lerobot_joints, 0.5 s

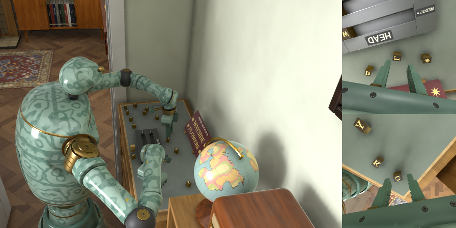R joints 76 67 -72 141 -138 116 -7, 340 -256 903, 0 0 -100, 64 -77 0, 35. L joints 92 25 -83 91 115 -109 65, 538 88 912, 6 -5 -100, 57 82 0, 36. Torso joints 269. Base. Camera 58 -1117 1941, 30 76 -58, 94 -33 5
{"right_j1.pos": 75.6, "right_j2.pos": 67.3, "right_j3.pos": -71.6, "right_j4.pos": 140.7, "right_j5.pos": -138.3, "right_j6.pos": 115.9, "right_j7.pos": -6.6, "right_grip.pos": 32, "left_j1.pos": 92.0, "left_j2.pos": 24.9, "left_j3.pos": -83.3, "left_j4.pos": 90.6, "left_j5.pos": 115.2, "left_j6.pos": -108.5, "left_j7.pos": 64.8, "left_grip.pos": 33, "t1.pos": 269.2, "forward.pos": 0.0, "left.pos": 0.0, "turn_left.pos": 0.0}

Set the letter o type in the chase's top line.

{"right_j1.pos": 75.6, "right_j2.pos": 67.3, "right_j3.pos": -71.5, "right_j4.pos": 140.7, "right_j5.pos": -138.2, "right_j6.pos": 115.8, "right_j7.pos": -6.6, "right_grip.pos": 32, "left_j1.pos": 93.8, "left_j2.pos": 22.8, "left_j3.pos": -86.2, "left_j4.pos": 87.1, "left_j5.pos": 119.6, "left_j6.pos": -110.0, "left_j7.pos": 73.1, "left_grip.pos": 33, "t1.pos": 269.2, "forward.pos": 0.0, "left.pos": 0.2, "turn_left.pos": 0.0}
